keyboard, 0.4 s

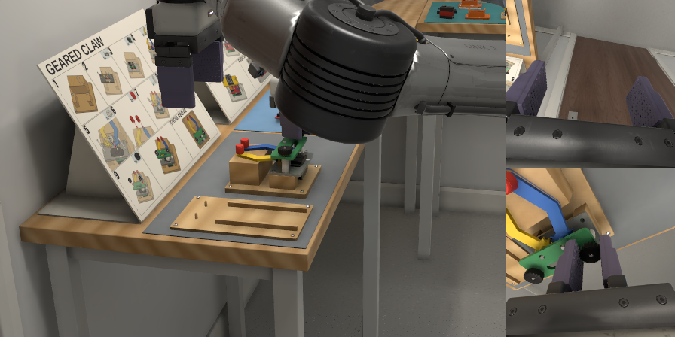R 57 518 1430, -1 100 0, 58 0 81, 23. L -84 290 973, 0 100 0, -28 0 -96, 94. Camera 605, -2 38 92, 100 4 0

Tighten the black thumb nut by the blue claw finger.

R> e11 x23
